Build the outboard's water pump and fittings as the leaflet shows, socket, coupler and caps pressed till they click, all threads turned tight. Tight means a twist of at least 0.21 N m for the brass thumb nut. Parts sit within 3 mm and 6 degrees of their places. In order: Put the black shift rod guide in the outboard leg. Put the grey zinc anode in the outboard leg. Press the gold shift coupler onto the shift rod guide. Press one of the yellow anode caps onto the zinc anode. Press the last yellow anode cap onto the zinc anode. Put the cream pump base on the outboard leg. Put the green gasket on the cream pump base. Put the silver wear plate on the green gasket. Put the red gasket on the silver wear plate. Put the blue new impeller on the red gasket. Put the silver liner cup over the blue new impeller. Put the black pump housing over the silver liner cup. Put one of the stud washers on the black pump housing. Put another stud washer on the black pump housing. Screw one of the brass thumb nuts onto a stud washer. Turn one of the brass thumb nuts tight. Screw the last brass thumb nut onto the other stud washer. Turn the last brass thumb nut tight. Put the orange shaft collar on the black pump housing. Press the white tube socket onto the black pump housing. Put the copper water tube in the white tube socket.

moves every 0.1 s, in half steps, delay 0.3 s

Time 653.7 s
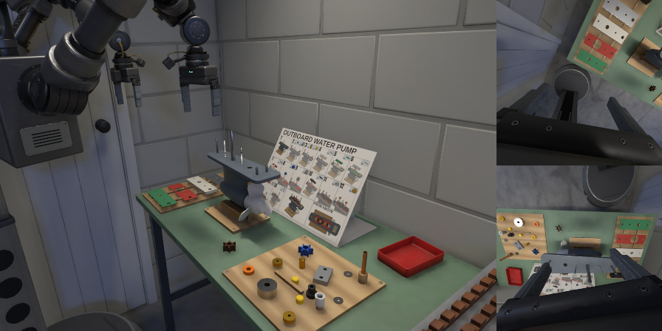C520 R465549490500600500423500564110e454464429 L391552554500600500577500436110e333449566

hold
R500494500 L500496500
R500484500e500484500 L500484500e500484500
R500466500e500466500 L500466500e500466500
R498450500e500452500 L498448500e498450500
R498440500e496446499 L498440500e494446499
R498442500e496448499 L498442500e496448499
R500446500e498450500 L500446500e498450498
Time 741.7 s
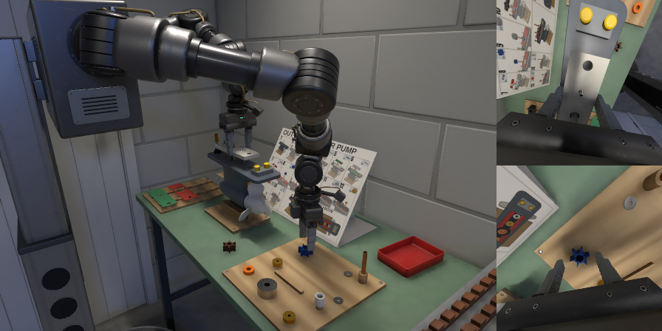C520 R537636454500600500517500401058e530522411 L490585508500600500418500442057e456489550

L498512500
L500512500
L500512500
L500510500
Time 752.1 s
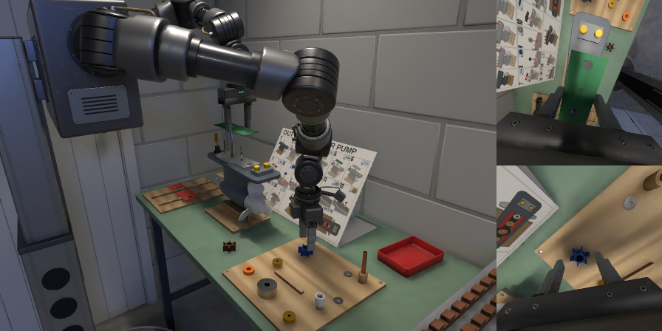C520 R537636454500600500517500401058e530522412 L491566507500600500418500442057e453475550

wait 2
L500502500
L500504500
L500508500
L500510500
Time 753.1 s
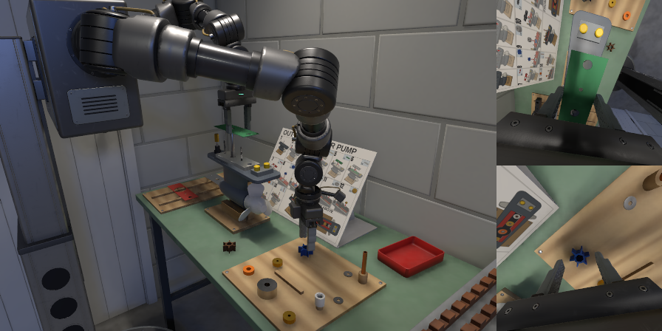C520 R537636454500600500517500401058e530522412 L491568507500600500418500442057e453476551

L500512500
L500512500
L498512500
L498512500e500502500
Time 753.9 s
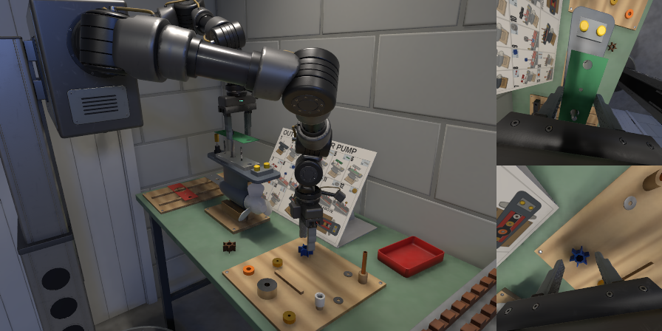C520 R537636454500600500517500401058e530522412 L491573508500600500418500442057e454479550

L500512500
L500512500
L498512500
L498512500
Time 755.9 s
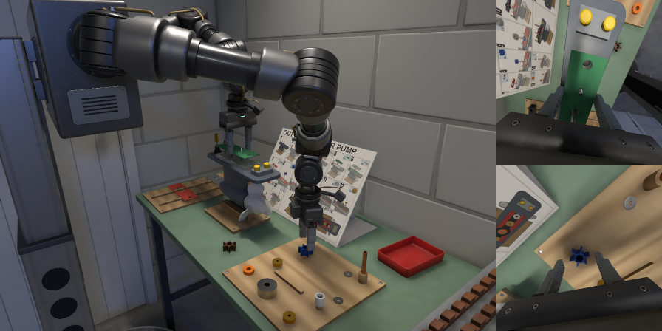C520 R537636454500600500517500401058e530522411 L491584507500600500418500442057e456488550

L498512500
L498512500
L498512500
L500512500
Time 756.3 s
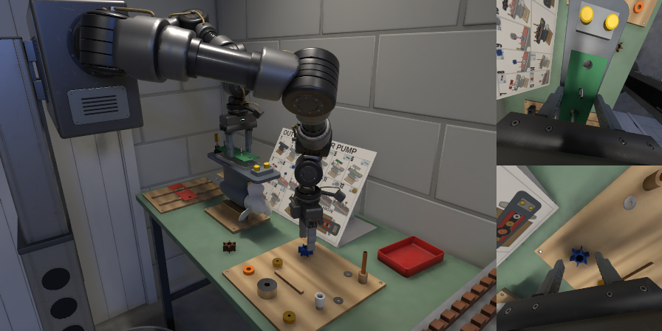C520 R537636454500600500517500401058e530522411 L491587507500600501418500442057e456489549

L500512500
L500510500
L500506500
hold
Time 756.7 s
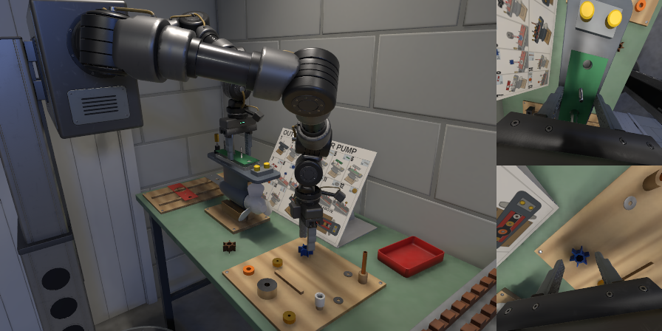C520 R537636454500600500517500401058e530522411 L490589508500600500418500442057e457491549

hold
L498500500500500500512
hold
hold
hold
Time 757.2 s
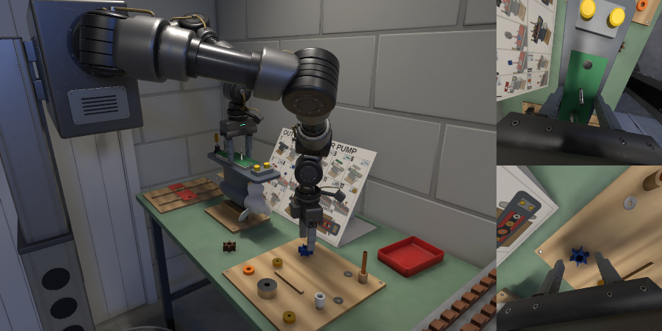C520 R537636454500600500517500401058e530522411 L491591507500600500418500442057e457492549

L500498500
L500488500
L498476502
L493456507e492462512
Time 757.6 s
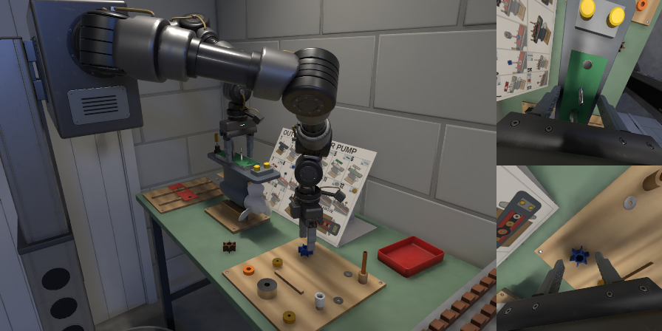C520 R537636454500600500517500401058e530522411 L491591507500600500418500442069e457492549

L484438515e484450527
L466434537e474444549
L448444560e463450576
L436468586e454466594
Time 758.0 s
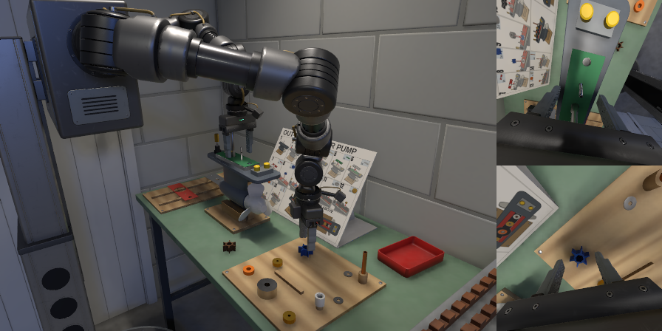C520 R537636454500600500517500401058e530522411 L490585508500600500418500442069e456489550

L432490599498500500505e447482601
L436512607
L442524610
L452538608
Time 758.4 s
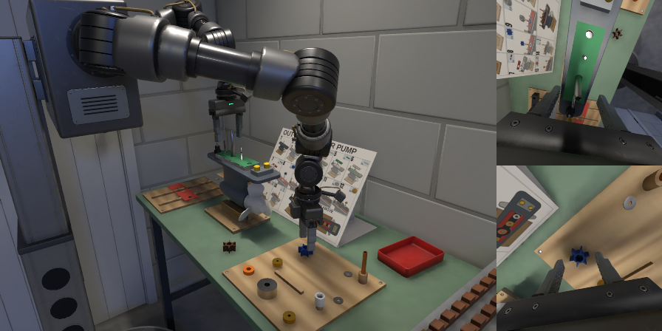C520 R537636454500600500517500401058e530522412 L480576520500600500418501442069e450480562

L460548607
L468558607e447534570
L474562606
L482570603
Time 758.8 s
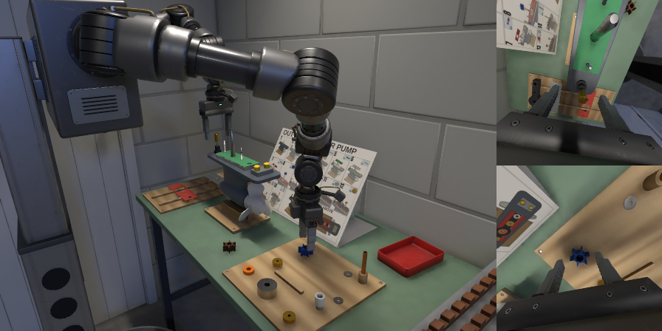C520 R537636454500600500517500401058e530522411 L470581540500600499418500442074e439481581

L487576600
L494584592
L499588587
L502596579e475582521
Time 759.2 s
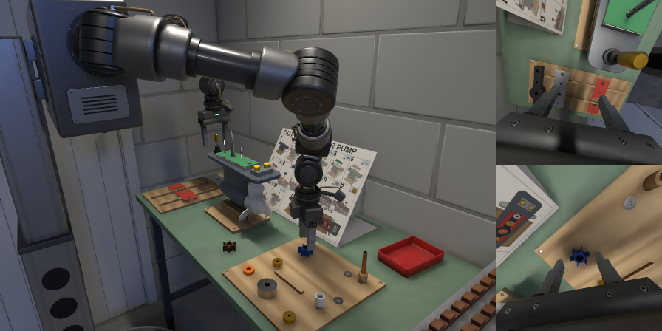C520 R537636454500600500517500401058e530522412 L465594560500600499418499442074e429489594

L504600570
L506608558e486596502
L508610545e494594491
L505604528
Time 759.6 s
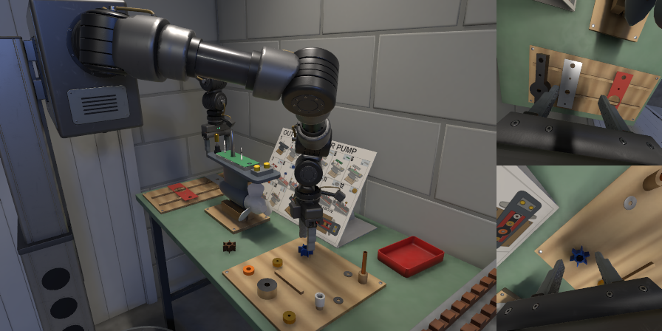C520 R537636454500600500517500401058e530522412 L465611576500600499418499442074e423502599

L504588513
L505562503
L502538500
L502518500
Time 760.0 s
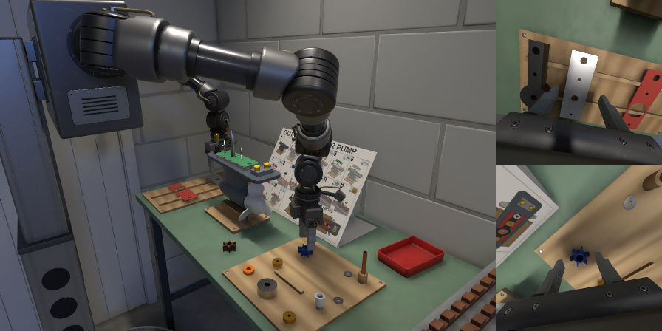C520 R537636454500600500517499401058e530522411 L466631584499600499418499442074e422519598

hold
hold
hold
hold
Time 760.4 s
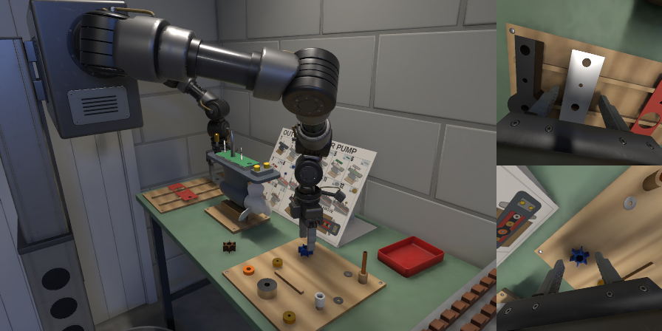C520 R537636454500600500517500401058e530522411 L466638585500600500418500442074e423526596

hold
L500502498
L499506496
L499510496
L500510498
L500510500
L500510500
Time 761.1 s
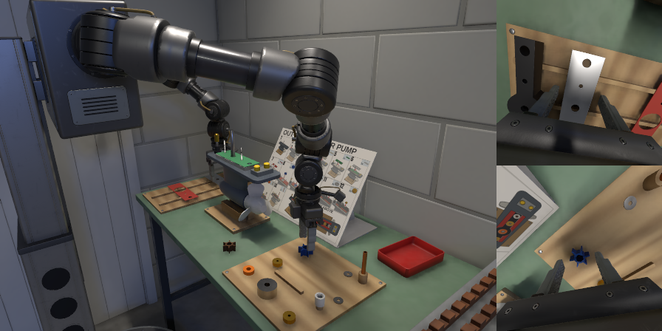C520 R537636454500600500517500401058e530522411 L466638584500600500418500442074e423527596

L500512500
L500512500
hold
hold
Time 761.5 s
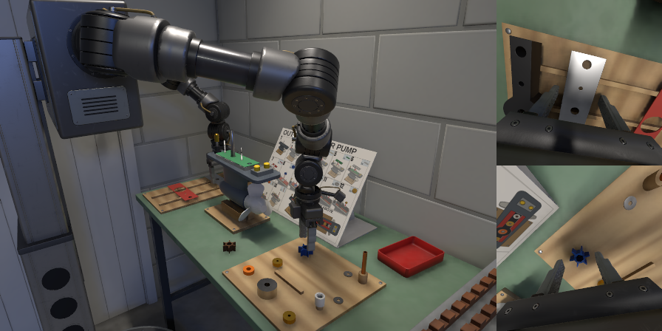C520 R537636454500600500517500401058e530522411 L467640584500600500418500442074e423528595

L500500500
L500500500502500500474
hold
L500500498500500500500
hold
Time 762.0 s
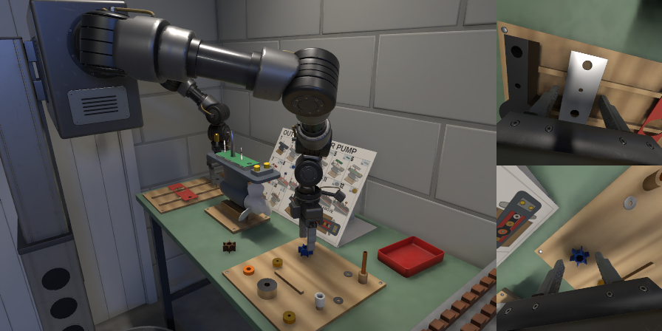C520 R537636454500600500517500401058e530522411 L467642584500600500418500442074e423529594

hold
hold
hold
hold
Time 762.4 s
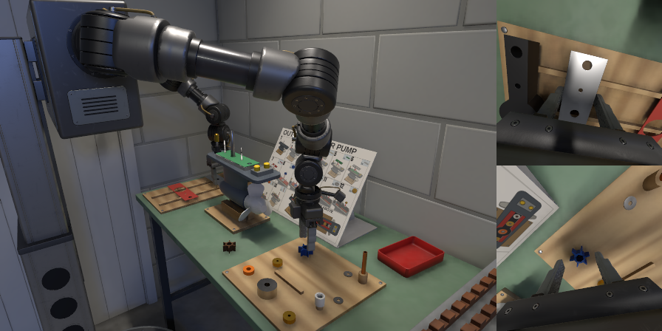C520 R537636454500600500517500401058e530522411 L467642584500600500418500442057e423529594

L500490500
L500478498
L504454497
L508434490
L521412480e514436508
L529400468
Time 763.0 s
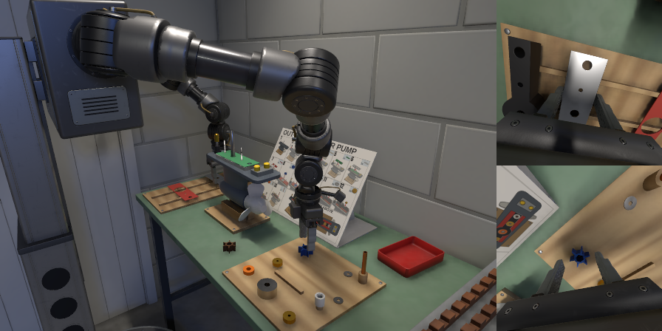C520 R537636454500600500517500401058e530522411 L467640584500600500418500442058e423528595

L539394459
L540396450
L541400444
L540402440
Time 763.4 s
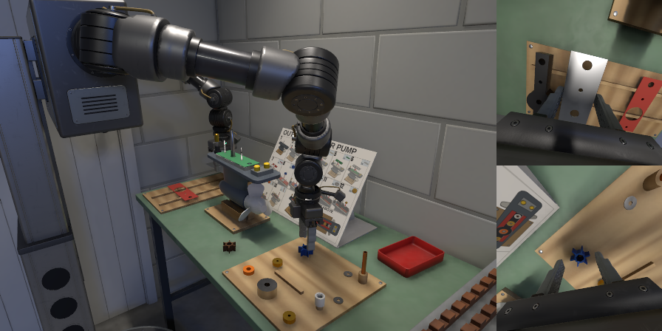C520 R537636454500600500517500401058e530522412 L471623580500600500418500442058e424518597

L541404434e539438467
L541404432e540436460
L538408426e541440454
L535408425e537442455
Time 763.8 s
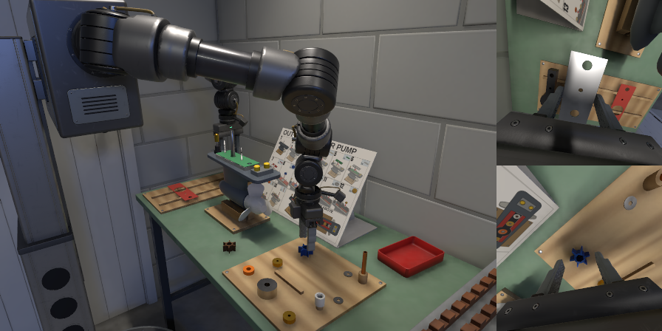C520 R537636454500600500517499401058e530522412 L478605570500600500418500442058e430506594

L531412421e536432449
L528412418e536426441
L523418415e534432437
L523418411e531442436
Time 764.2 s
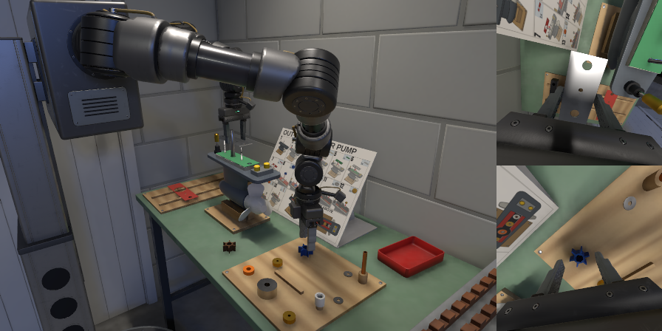C520 R537636454500600500517500401058e530522411 L486587556500600500419500442058e437495586

L518424407e526434430
L515426404e524434427
L509434399e523446425
L504442394e522462427
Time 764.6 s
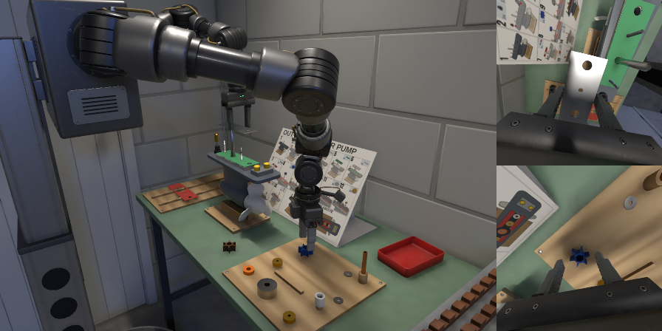C520 R537636454500600500517500401058e530522412 L490572540500600500419500442058e443482575

L496462397
L493484406
L491514428
L492534455
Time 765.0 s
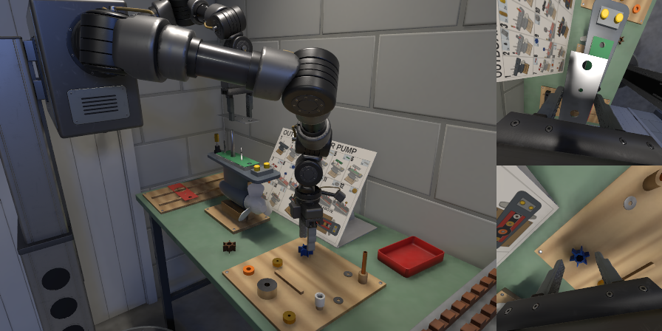C520 R537636454500600500517500401058e530522412 L492560520500600500418500442058e448472561

L494540479
L497532494
L498518498
hold
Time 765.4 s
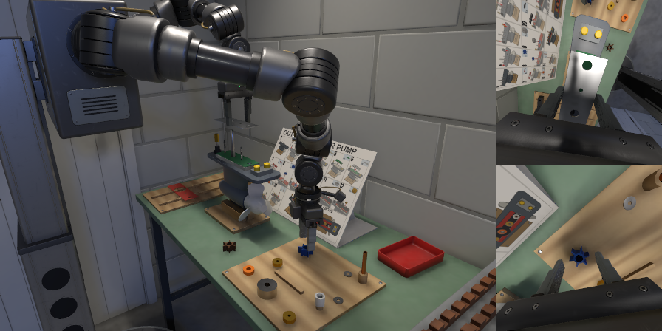C520 R537636454500600500517500401058e530522411 L491564508500600500418500442058e452475551

hold
hold
hold
L500500502
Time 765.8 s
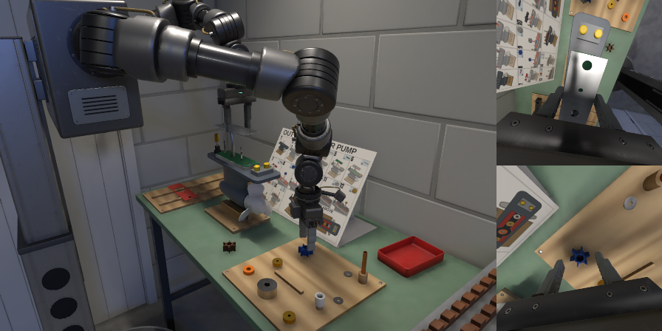C520 R537636454500600500517500401058e530522411 L491566507500600500418500442058e453476551

L500502502
L500506502
L498510500
L498512500
L498512500
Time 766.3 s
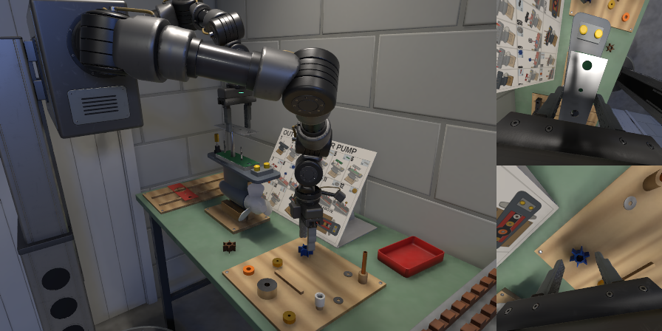C520 R537636454500600500517500401058e530522411 L491567507500600500418500442058e453477551

L500512500
L500510500
L500510500
L500510500
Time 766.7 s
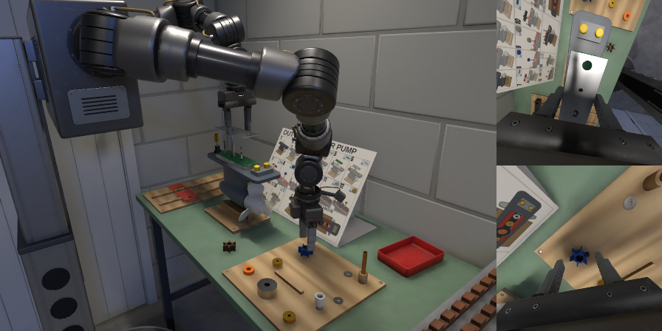C520 R537636454500600500517500401058e530522411 L491569508500600500418500442058e453478552

L498512500
L498512500
L498512500
L500510500
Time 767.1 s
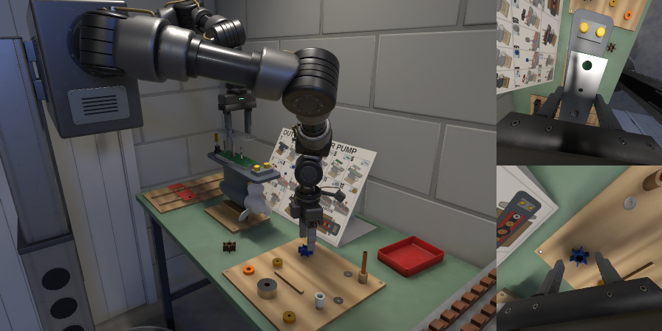C520 R537636454500600500517500401058e530522411 L491571508500600500418500442058e454480551

L500510500
L500510500
L498512500
L498512500
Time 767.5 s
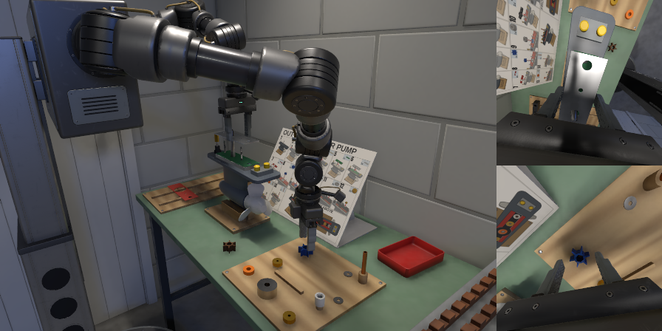C520 R537636454500600500517500401058e530522411 L491574507500600500418500442058e454482551

L498512500
L500512500
L500512500
L500510500
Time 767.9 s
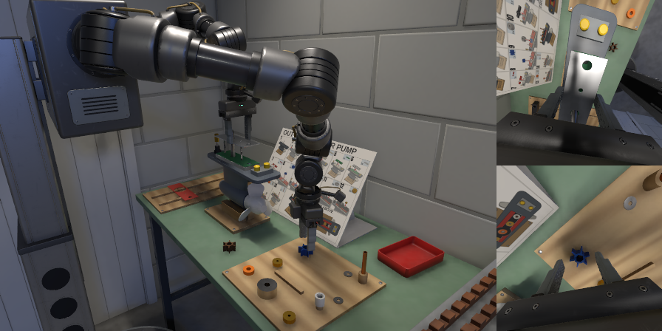C520 R537636454500600500517500401058e530522411 L491576508500600500418500442058e455483551

L498510500
L498510500e501500496
L498512500
L500512500
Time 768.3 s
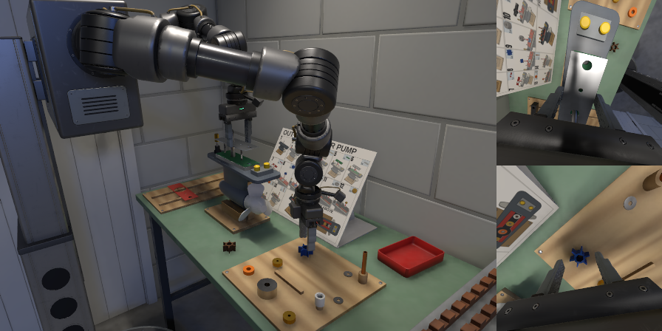C520 R537636454500600500517500401058e530522411 L491579508500600500418500442058e455486551

L500512500
L500510500
L498512500
L498512500
